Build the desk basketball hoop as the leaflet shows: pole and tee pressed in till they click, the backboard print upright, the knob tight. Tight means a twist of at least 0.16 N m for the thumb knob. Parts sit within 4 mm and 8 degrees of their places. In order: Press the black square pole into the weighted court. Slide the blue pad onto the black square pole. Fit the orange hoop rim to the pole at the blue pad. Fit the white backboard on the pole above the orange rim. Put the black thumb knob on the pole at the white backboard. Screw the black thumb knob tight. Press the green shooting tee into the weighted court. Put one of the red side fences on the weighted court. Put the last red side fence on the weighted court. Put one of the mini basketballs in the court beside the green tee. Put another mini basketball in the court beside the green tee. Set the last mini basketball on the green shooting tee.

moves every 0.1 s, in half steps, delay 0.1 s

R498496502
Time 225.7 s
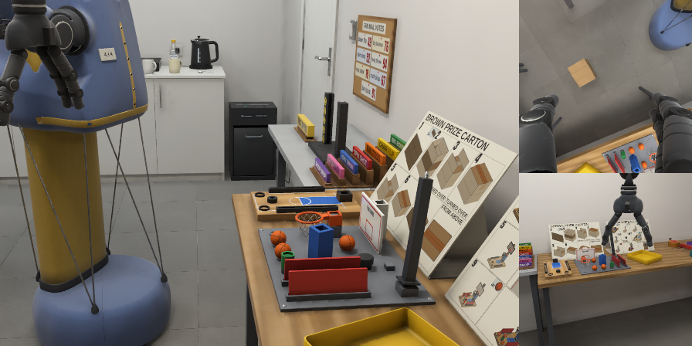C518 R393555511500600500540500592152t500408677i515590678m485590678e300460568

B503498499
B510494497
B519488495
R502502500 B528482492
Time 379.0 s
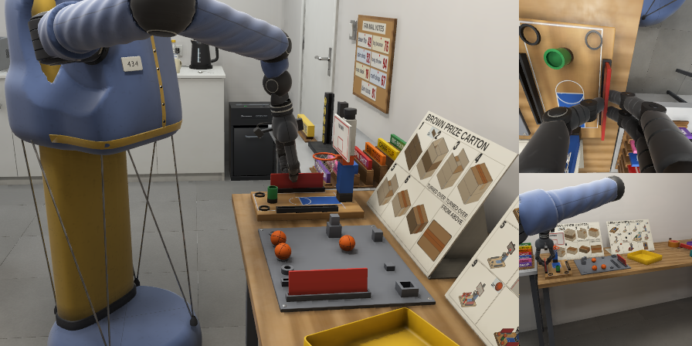C518 R525618606519598508486494599000t500489676i515511678m485511678e455504511

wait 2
Rt500520491m500483492
hold
R498498502t500515493i500488495m500487494
R498496502t500505498i500496499m500495499
R498494502t500499500i500501500m500501500
R498492502t500498500i500502500m500502500
R498488502t500497499i500503499m500503499
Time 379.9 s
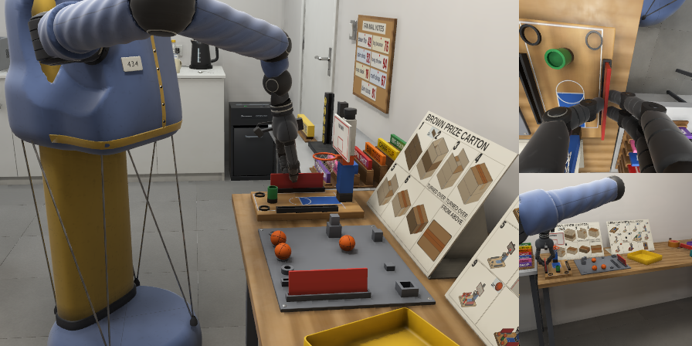C518 R525618606519598508486494599003t500487676i515512678m485512678e455504511

R494470499t500497499i500504499m500504499
R492454487t500495500i500505500m500505500
R496452454498500500500
R499462423494500501500t500497501
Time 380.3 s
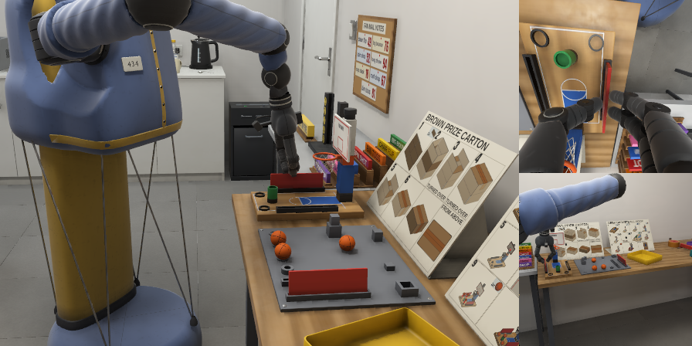C518 R524612604520598508486494599011t500483676i515516677m485516678e452501510

R503474407494500501500e445482467
R503486405494500501500m500501500e445488467
R503494407494500501500e449498469
R504498411492500499500e454500472
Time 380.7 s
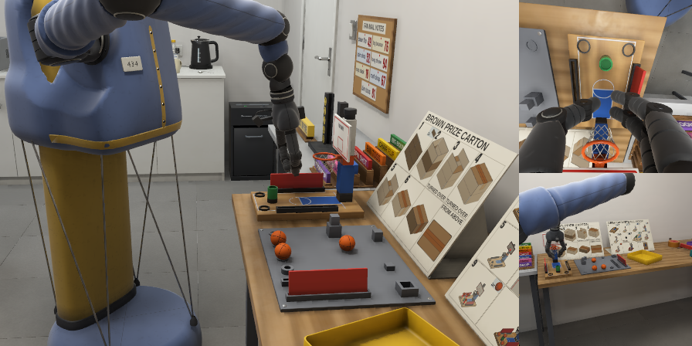C518 R525606585519598505486498599016t500480677i515518678m485518678e440497502

R504500413492502499500
R502502417494502501500i500501500
R502502415494500499500
R502502417492500499500
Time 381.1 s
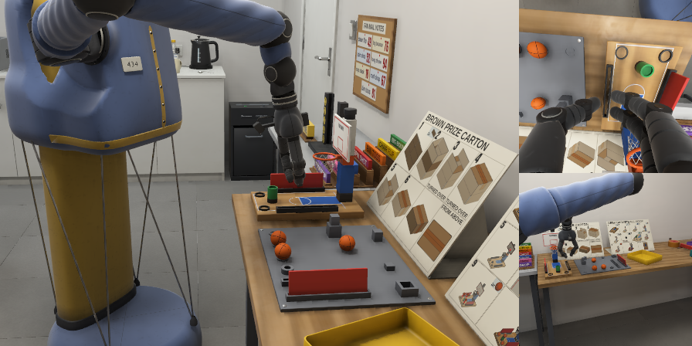C518 R525607565519598501487502599016t500480677i515518678m485519678e430497497

R502502417e465502483
R502502417494500499500
R502502415492500499500
R502502415492502499500
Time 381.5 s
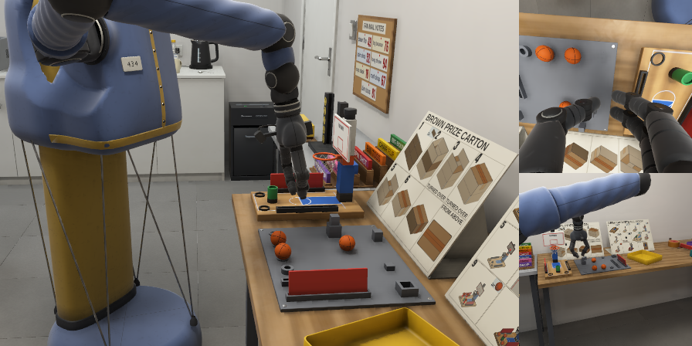C518 R526608546519598497486506599016t500480677i515519678m485519678e422498492

R504502415494502499500
R502502417494500499500e474504489
R503500419492500499500
R502500417492500499500
